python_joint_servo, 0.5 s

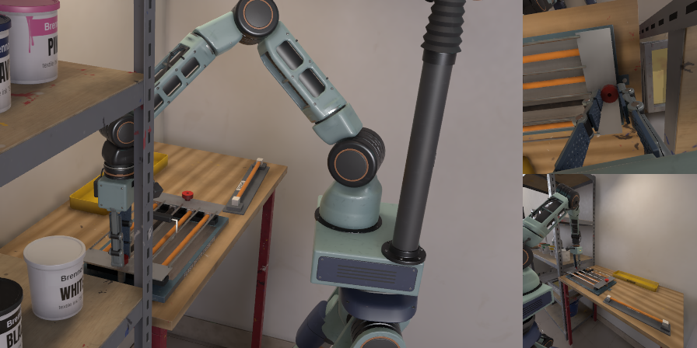R joints 14 39 42 102 -34 51 -133, 500 148 69, 0 -1 -100, 6 100 -1, 29. Torso joints 387. Base. Camera 124 1335 795, 7 -92 -39, -99 -11 7
arm.servo_j([0.240, 0.689, 0.737, 1.788, -0.586, 0.898, -2.321])
arm.gripper.move(0.029)
torso.move(0.387)
base.move(0.000, 0.000, 0.000)

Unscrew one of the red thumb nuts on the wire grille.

arm.servo_j([0.155, 0.645, 0.610, 1.786, -0.470, 0.859, -1.853])
arm.gripper.move(0.038)
